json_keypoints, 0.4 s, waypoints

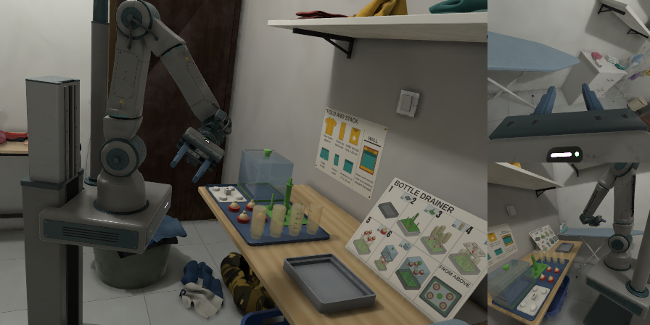R 286 -229 338, -19 -93 -30, -87 2 48, 50. Base. Camera 421 -1071 625, 0 96 -29, 99 4 12
{"arm": {"points": [309.0, -116.7, 374.6, 317.1, -229.4, 321.0, 255.7, -228.1, 355.0]}, "base": [0.0, 0.0, 0.000]}

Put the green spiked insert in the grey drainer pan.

{"arm": {"points": [336.7, 9.7, 356.8, 380.4, -79.4, 280.8, 324.8, -107.0, 313.6]}, "base": [-0.1, 0.0, -0.001]}
